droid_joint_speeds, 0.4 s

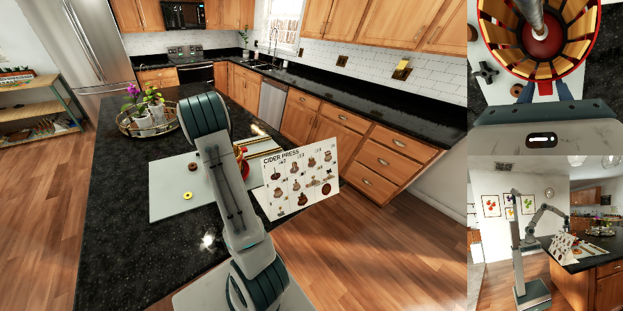R joints -3 33 -17 93 6 55 84, 589 -107 161, -1 -7 -100, -99 16 0, 43. Torso joints 614. Base. Head -31 41. Camera -4 107 718, 65 -39 -66, -51 -86 0

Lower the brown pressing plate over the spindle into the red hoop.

[0.00, -0.06, 0.00, -0.01, -0.01, 0.07, -0.02, 0.61, 0.000, 0.000, 0.000, 0.000, 0.00, 0.00]
